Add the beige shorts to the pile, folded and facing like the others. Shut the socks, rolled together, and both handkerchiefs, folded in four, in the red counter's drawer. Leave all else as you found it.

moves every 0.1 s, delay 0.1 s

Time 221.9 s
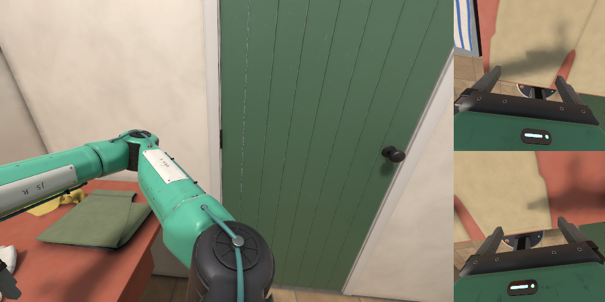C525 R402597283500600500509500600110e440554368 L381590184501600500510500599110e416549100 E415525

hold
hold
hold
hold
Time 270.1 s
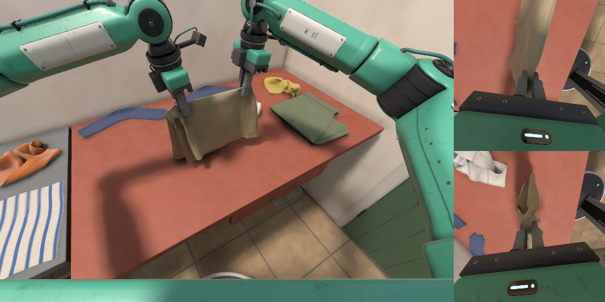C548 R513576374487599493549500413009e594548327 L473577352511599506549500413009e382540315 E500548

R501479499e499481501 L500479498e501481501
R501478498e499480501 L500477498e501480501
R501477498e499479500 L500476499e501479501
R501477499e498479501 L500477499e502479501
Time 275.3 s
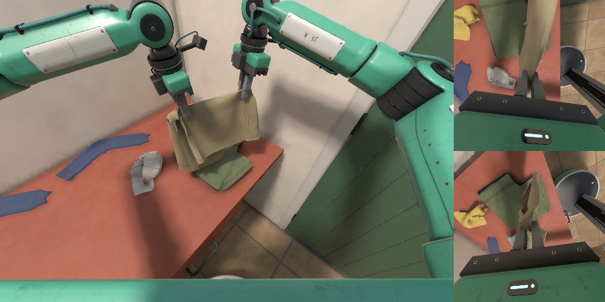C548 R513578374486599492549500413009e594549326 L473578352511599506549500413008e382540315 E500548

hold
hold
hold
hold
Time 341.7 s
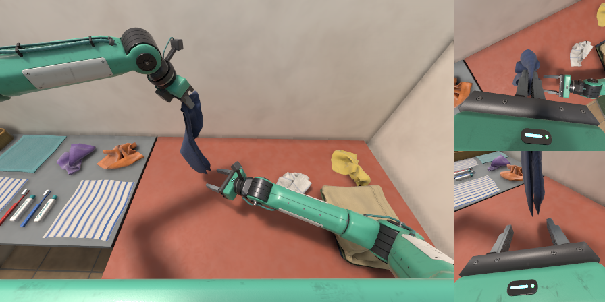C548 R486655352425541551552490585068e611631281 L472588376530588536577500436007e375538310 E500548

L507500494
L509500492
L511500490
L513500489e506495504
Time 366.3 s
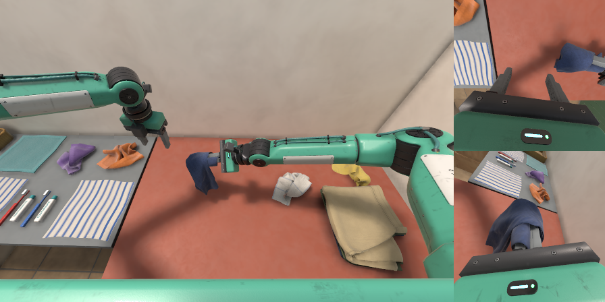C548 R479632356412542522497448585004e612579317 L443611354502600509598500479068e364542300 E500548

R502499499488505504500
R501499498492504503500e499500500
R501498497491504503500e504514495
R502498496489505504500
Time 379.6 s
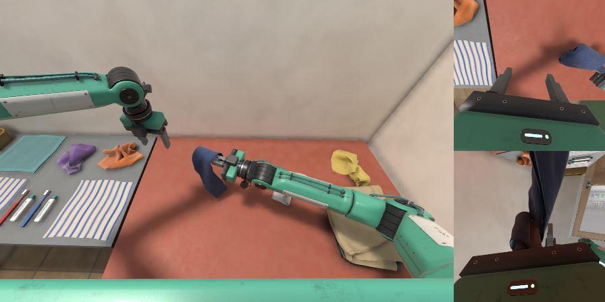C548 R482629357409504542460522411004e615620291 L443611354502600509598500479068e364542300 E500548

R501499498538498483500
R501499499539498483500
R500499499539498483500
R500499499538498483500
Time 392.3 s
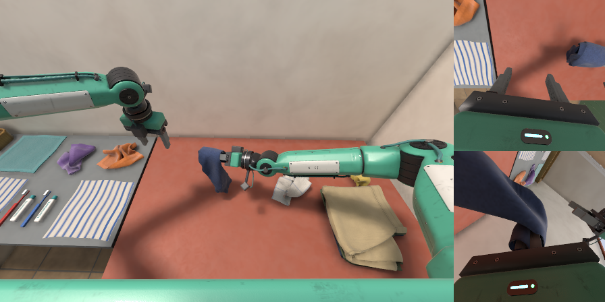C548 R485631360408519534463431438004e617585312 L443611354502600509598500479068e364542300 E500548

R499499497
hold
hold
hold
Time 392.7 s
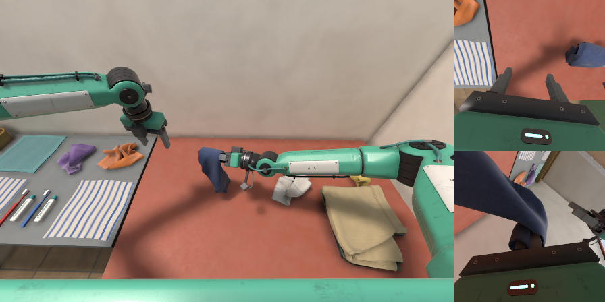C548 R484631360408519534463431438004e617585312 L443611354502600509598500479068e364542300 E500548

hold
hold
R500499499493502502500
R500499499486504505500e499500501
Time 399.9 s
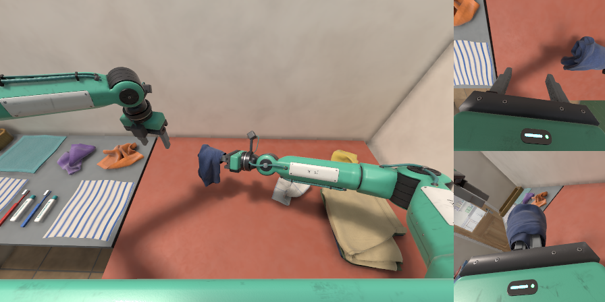C548 R484631360408519534538562569004e618600304 L443611354502600509598500479068e364542300 E500548

R500498498468507512500
R501498498468507512500
R501498499468507512500
R500499499468507512500
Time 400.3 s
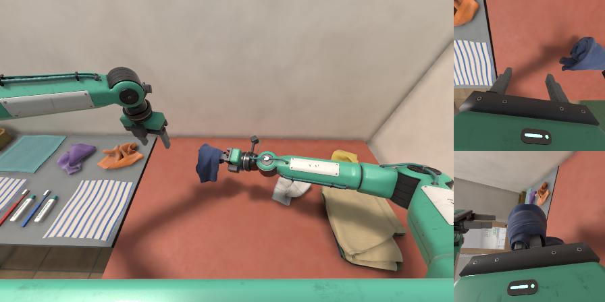C548 R484631360408519535529592527004e618600304 L443611354502600509598500479068e364542300 E500548

R500499499468507512500
R500499499468507512500
R501499499468506512500
R501499499467507512500
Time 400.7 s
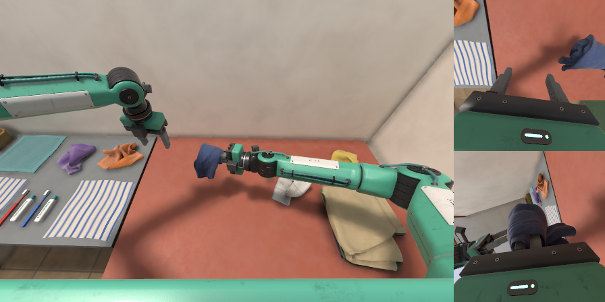C548 R484631360408519535512597479004e618600304 L443611354502600509598500479068e364542300 E500548

R501499499468507512500
R500499498468507512500
R500499499468507512500
R500499499468507512500
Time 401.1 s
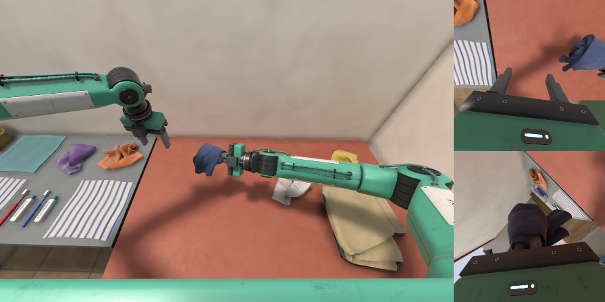C548 R484631360408519534494580441004e618600304 L443611354502600509598500479068e364542300 E500548

R501499499468507512500
R501499499469507512500
R500499499475505509500
R500499499483504506500
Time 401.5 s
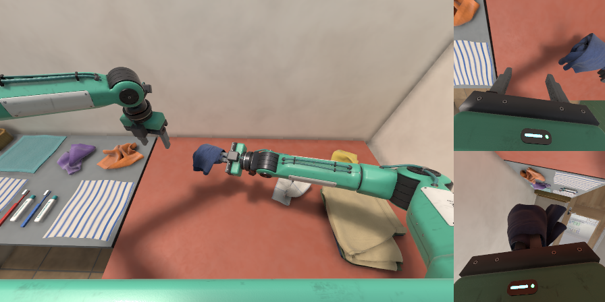C548 R484631360408519535474537411004e618600304 L443611354502600509598500479068e364542300 E500548

R500499499491502503500
hold
hold
hold
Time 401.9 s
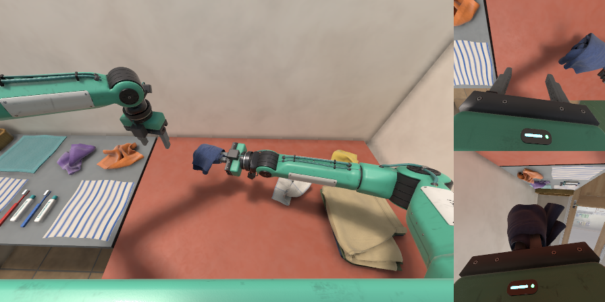C548 R484631360408519534471526408004e618600304 L443611354502600509598500479068e364542300 E500548

hold
hold
R501499499
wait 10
L501499499500501500503
L503499500500503500500
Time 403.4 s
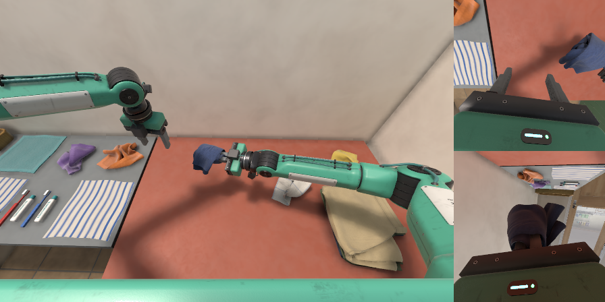C548 R484631360408519534471526408004e618600304 L443611354502600509598500479068e364542300 E500548

L506499502500505500500
L509499505500507500500
L512500507500510500507
L515500508500513500500
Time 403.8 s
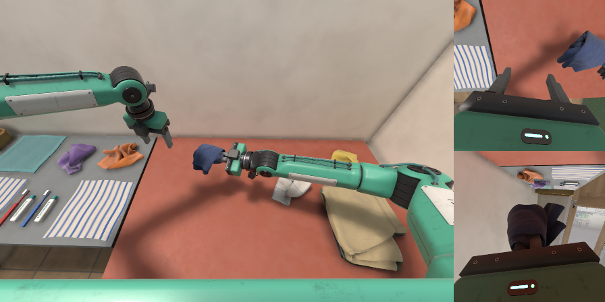C548 R484631360408519534471526408004e618600304 L445611356503600509596500473071e366542302 E500548

L518500509501515500504
L518500510501516500500
L517500509501516500504
L517500508501516500500
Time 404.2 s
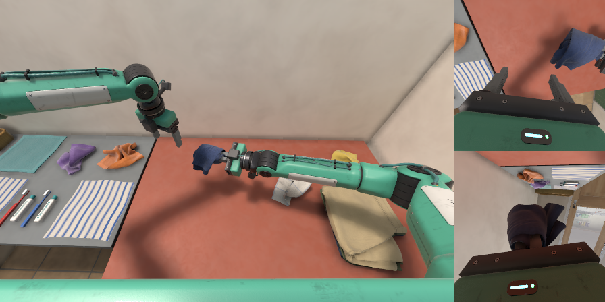C548 R484631360408519534471526408004e618600304 L452612360505600508588500453082e371542307 E500548

L516500507500516500504e514500512
L516501506500517500500e513500511
L514501505501516500505e512502510
L514501504501516500500e512504510
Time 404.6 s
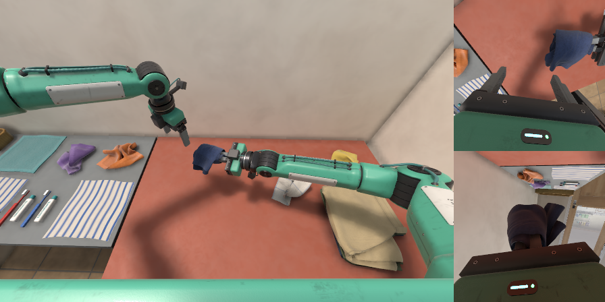C548 R484631360408519534471526408004e618600304 L459612364507600507574500433090e376543312 E500548

L513501503501516500504e511504509
L512501501500516500500e510504508
L511501500500516500500e509504507
L511501499501516499500e508503506
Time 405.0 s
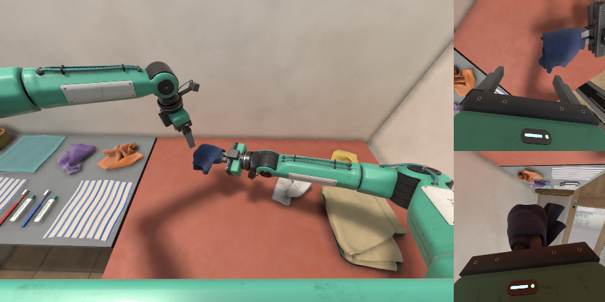C548 R484631360408519534471526408004e618600304 L464613365509599506555500417099e381544315 E500548

L511501499501516498503
L510502498500516498500
L510503498500516498500
L509503497501516499500
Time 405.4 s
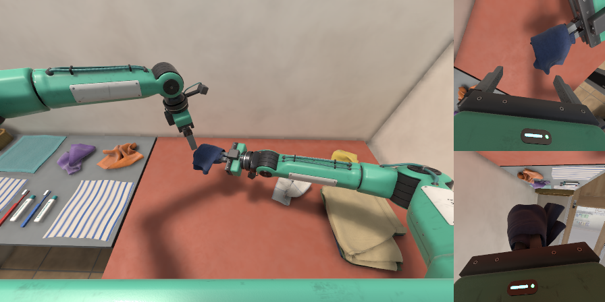C548 R484631360408519534471526408004e618600304 L469614365512599504533499406102e383545317 E500548

L509503497501516499503
L509503497500516498500
L508503496500516498500
L507504495500516498500
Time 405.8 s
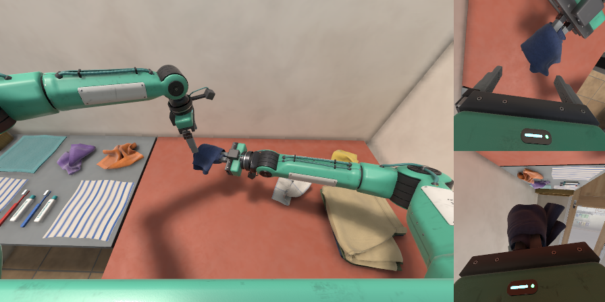C548 R484631360408519534471526408004e618600304 L473616365515599501509499400105e385548319 E500548

L507504495500516498503e506503504
L507504495501516498500e506504504
L507504494501516498500e504506503
L505504493500514499500
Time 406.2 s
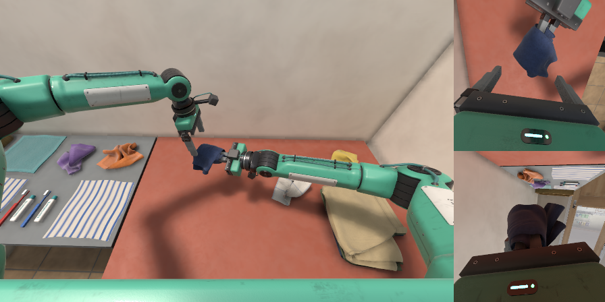C548 R484631360408519534471526408004e618600304 L476618363517598497485500401108e386550320 E500548

L503503494500511499500
L502502496500508499500
L501501497500506499500
L501500497
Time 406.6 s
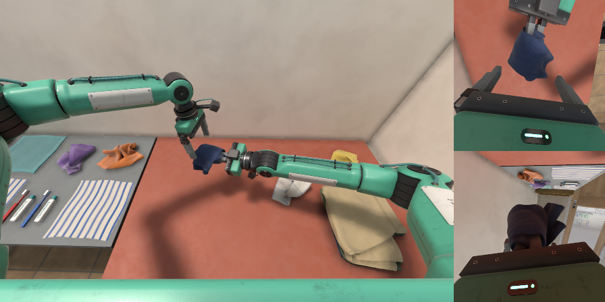C548 R484631360408519534471526408004e618600304 L478620361518598494468500405108e387552320 E500548

hold
hold
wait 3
L499500499
hold
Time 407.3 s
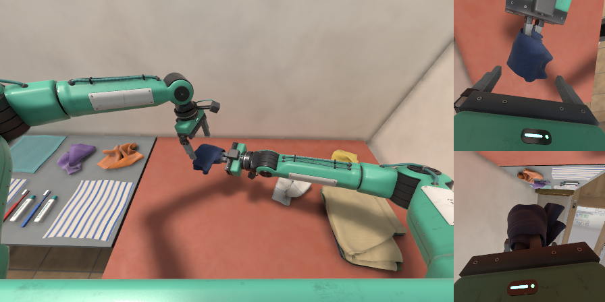C548 R484631360408519534471526408004e618600304 L478620361519598493466500406108e387553320 E500548

L499499499
hold
hold
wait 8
L501502499501501500497
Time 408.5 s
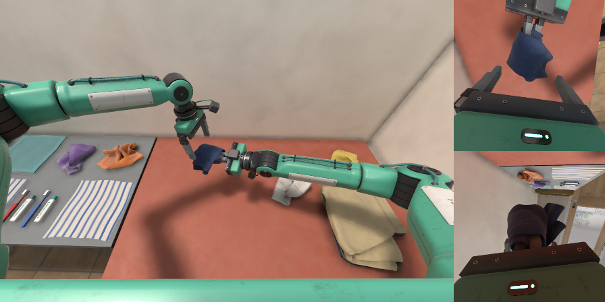C548 R484631360408519534471526408004e618600304 L478620361519598493466500406108e386553320 E500548

L502506500501501500494
L503510500500500500494
L503512500500499500494
L504516500500500500494
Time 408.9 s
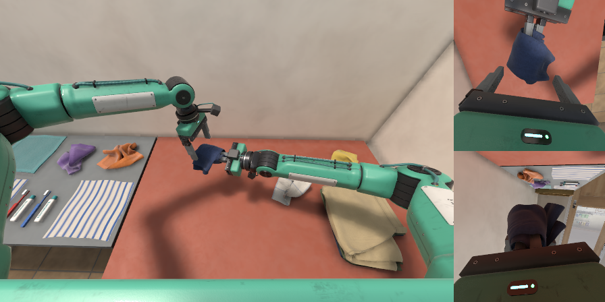C548 R484631360408519534471526408004e618600304 L479623361519598494465501406096e387554321 E500548

L505519500500500500494
L505521499500500500494e508509505
L504520498500500500494
L503518497
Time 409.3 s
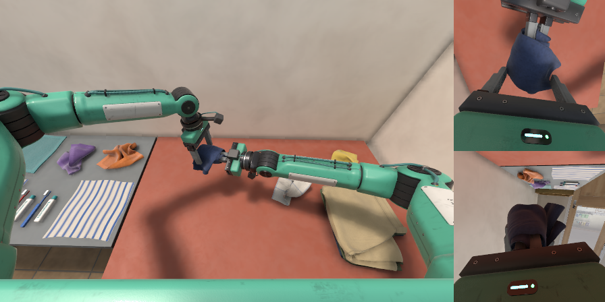C548 R484631360408519534471526408004e618600304 L480632361518598493465500406084e390558322 E500548

L503515497500500500497
L502511498
L501507498500500500494
L501503499
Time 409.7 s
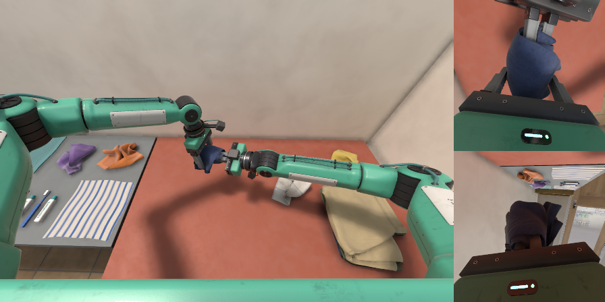C548 R484631360408519534471526408004e618600304 L481638361518598493465500406075e391561323 E500548

L501500500501500500494
hold
L500499500500500500494
hold
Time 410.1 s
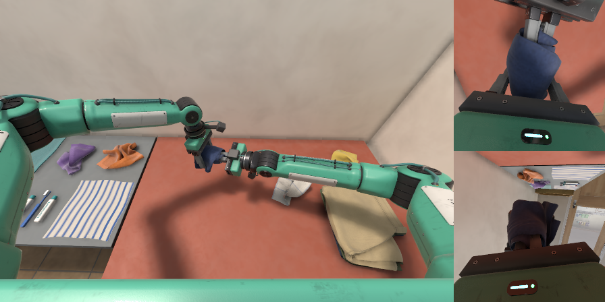C548 R484631360408519534471526408004e618600304 L482639361518598494465501406063e391562323 E500548

L501499500500500500494
hold
L500499499500500500494
hold
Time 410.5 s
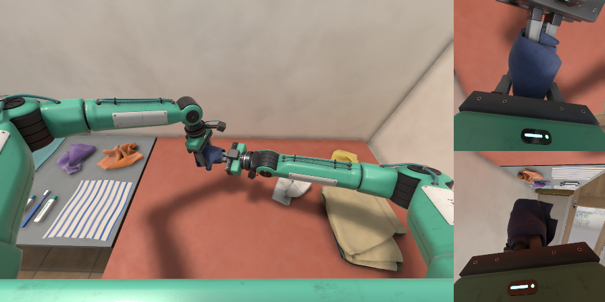C548 R484631360408519534471526408004e618600304 L482639361518598493465500406052e392562323 E500548

L500499499500500500494
hold
L500499499500500500494
hold
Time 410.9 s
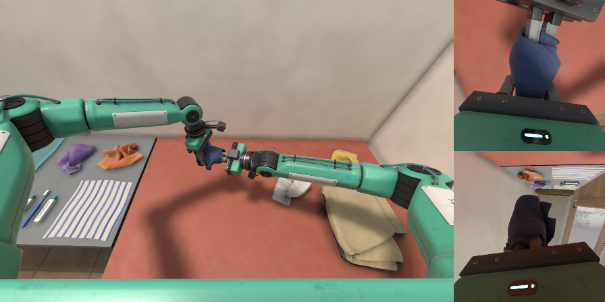C548 R484631360408519534471526408004e618600304 L482639361518598493465500406043e392562323 E500548

L500499499500500500494
hold
hold
L500499499500500500494
hold
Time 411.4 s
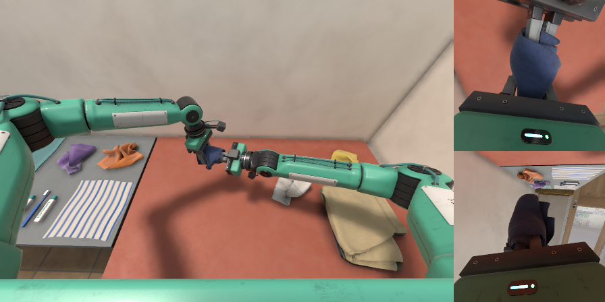C548 R484631360408519534471526408004e618600304 L482639361518598493465500406040e392562323 E500548

hold
hold
L500499498500500500494
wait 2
L501499499
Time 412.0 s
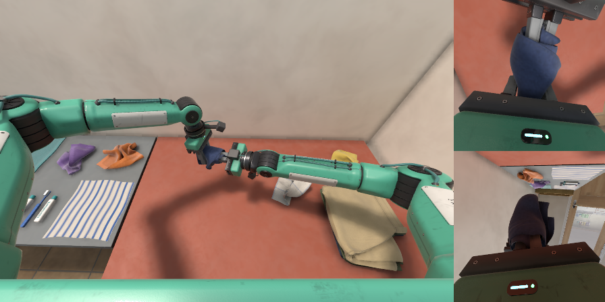C548 R484631360408519534471526408004e618600304 L482639361518598494465501406037e392562323 E500548

L501499499500500500494
R499499499500500500510
R499499498500500500509 L501498498500500500504
hold
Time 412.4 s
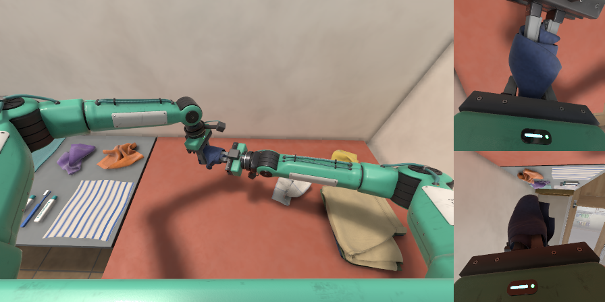C548 R485631360408519535471526408009e618600304 L481639362518598494465501406035e392562323 E500548

L502498498499500500504
hold
L501499499500500499504
L499499500
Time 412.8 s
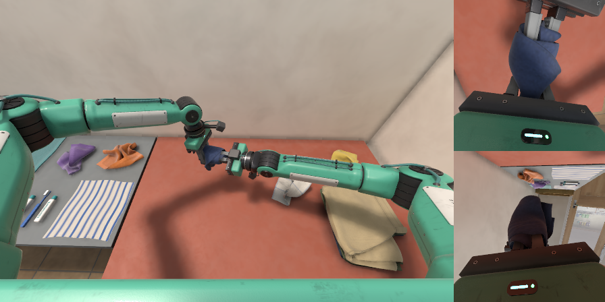C548 R485631360408519535471526408009e619600304 L481639362518598493465500406029e392562323 E500548

L497500500500500500504
R497499499 L496500501500500500500
L494500501500500500504
L493500501
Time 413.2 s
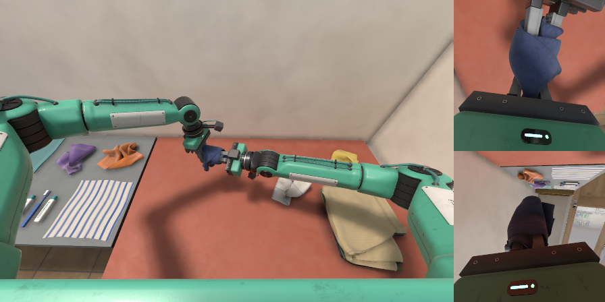C548 R484631360408519534471526408011e618600304 L480639362518598493465500406020e391562322 E500548

L492501502500500500504
L492501502
L493501502500500500504
L494500501
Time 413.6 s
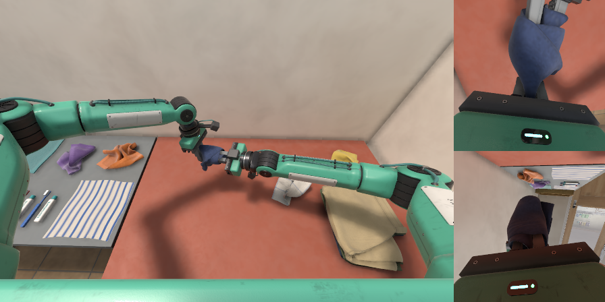C548 R484631360408520534471526408011e618600304 L476640363518598493465500406010e389563321 E500548

L496500500500500500504
hold
L499499499501500500504
hold
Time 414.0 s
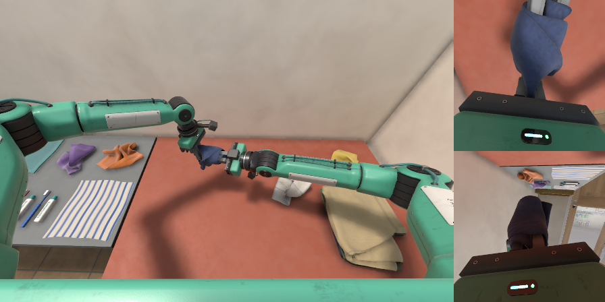C548 R484631360408519534471526408011e618600304 L475640364518598493465500406007e388563321 E500548

hold
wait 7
L502499498
L504498497e505498503
L506498497e505498503
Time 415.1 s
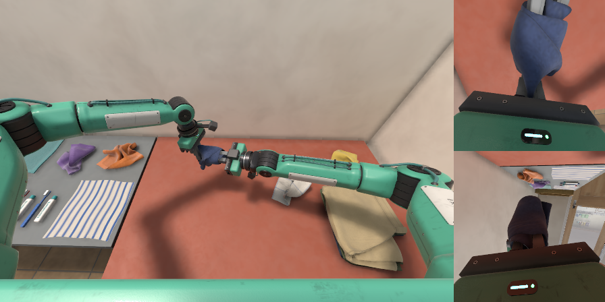C548 R484631360408520534471526408011e618600304 L475640364518598494465501406007e388563321 E500548

L506498497500500500540e505498503
L504499497500500500540e504502502
L501498498500500500540e502502501
L500499498500500500534e502502501
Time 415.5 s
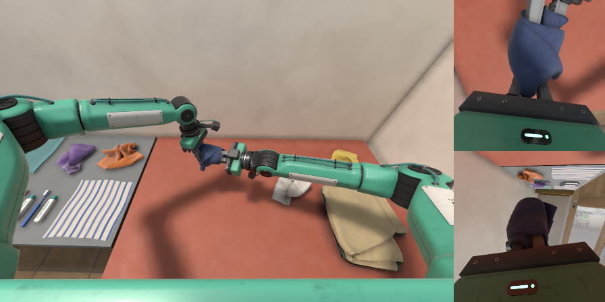C548 R484631360408519534471526408012e618600304 L477640363518598494465501406036e389562322 E500548

Le502501501
L500499499
hold
hold
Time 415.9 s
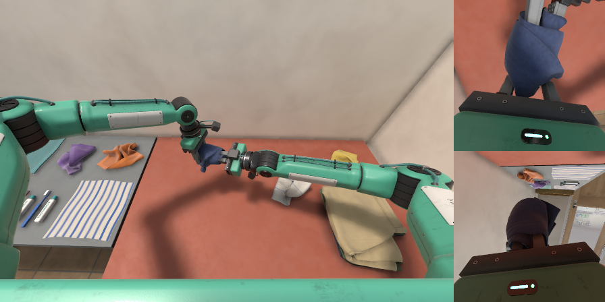C548 R484631360408519534471526408012e618600304 L477640363518598494465500406048e389562322 E500548

hold
hold
hold
hold
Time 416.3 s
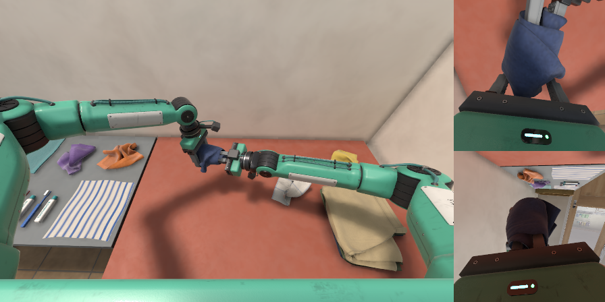C548 R484631360408519534471526408012e618600304 L477640363518598494465500406070e389562322 E500548

hold
hold
hold
hold
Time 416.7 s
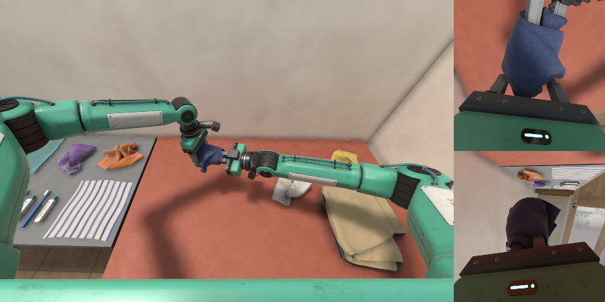C548 R484631360408519534471526408012e618600304 L477640363518598494465500406070e389562322 E500548

hold
hold
hold
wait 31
L499498499500500500503
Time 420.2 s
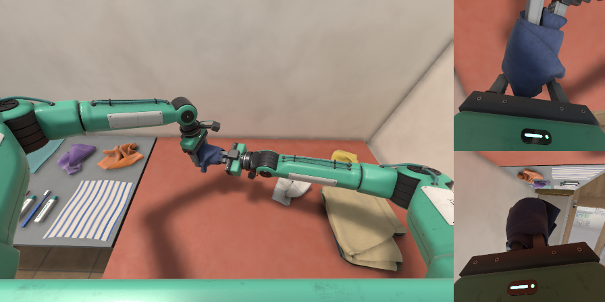C548 R484631360408519534471526408012e618600304 L477640363518598494465500406070e389562322 E500548

L496492500
L492483502500500500507
L488473503
L484467504500500500507
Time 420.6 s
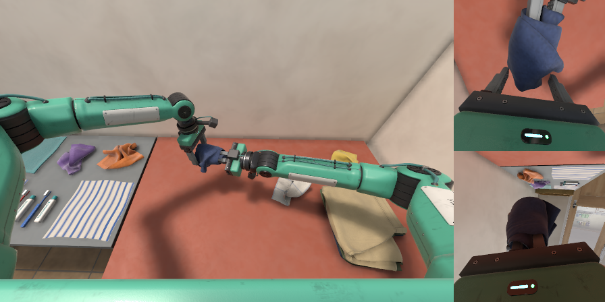C548 R484631360408519534471526408012e618600304 L476637364518598494465500406080e388561321 E500548

Re498498503 L482464505e489483493
L483466504500500500503e490483493
L486472503e492488494
L491479502e495493496
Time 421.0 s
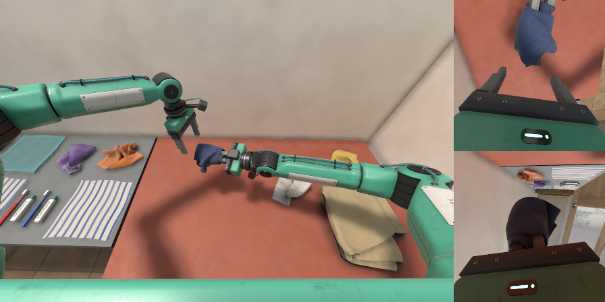C548 R484631360408519534471526408012e618600304 L468621367518598494465501406090e383554318 E500548

L495489501e499496499
hold
L500499499
hold
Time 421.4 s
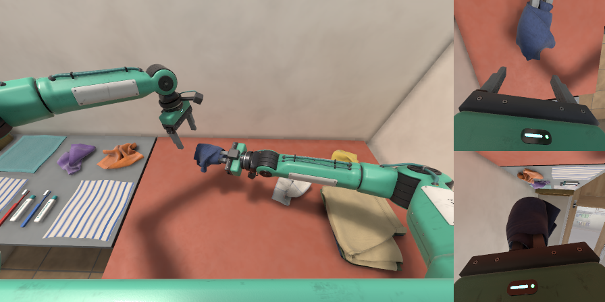C548 R484631360408519534471526408012e618600304 L466617367518598494465501406090e381551316 E500548

hold
R500499498508498498500
R500499498516497494500
R500499499525495491500
R500499498533493488500
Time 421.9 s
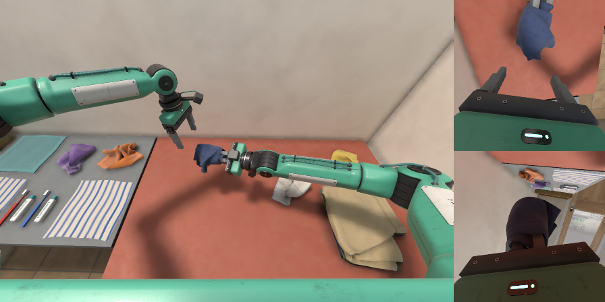C548 R484631360408519534473534410012e618600304 L466617367518598494465500406090e381551316 E500548

R500499499536492487500
R500499498536492487500
R500499499536492487500
R500499499536492487500
